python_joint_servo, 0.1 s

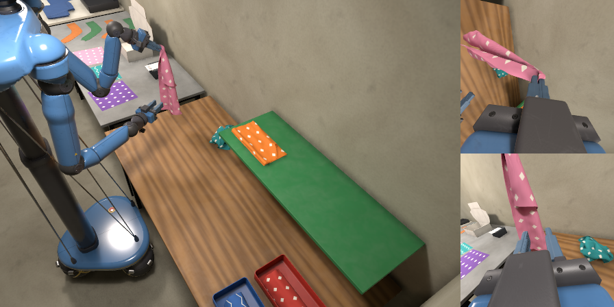R joints -25 -18 107 97 -7 -97, 486 5 310, 85 53 0, 53 -85 0, 33. L joints -15 24 137 -9 -106 88, 571 117 552, 82 -6 -57, 56 -14 82, 2. Torso joints 845. Base. Camera 82 -1344 1348, 38 59 -72, 85 -52 2
right.servo_j([-0.438, -0.315, 1.871, 1.693, -0.123, -1.693])
right.gripper.move(0.033)
left.servo_j([-0.267, 0.417, 2.391, -0.161, -1.850, 1.543])
left.gripper.move(0.002)
torso.move(0.845)
base.move(0.000, 0.000, 0.000)

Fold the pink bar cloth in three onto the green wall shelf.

left.servo_j([-0.267, 0.417, 2.392, -0.161, -1.850, 1.544])
left.gripper.move(0.000)
